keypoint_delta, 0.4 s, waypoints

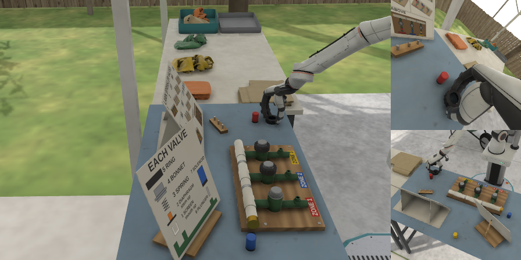R 338 849 1547, 0 100 0, -46 0 89, 52, tips 21 29 176, 34 102 178, 9 102 178, -14 57 88, -30 57 79. Base. Camera 1723, -1 51 86, 100 1 0

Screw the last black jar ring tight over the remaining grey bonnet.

R500487500494500514508500487t501512498i499494499m500493499r500501494l500502495 B500500500
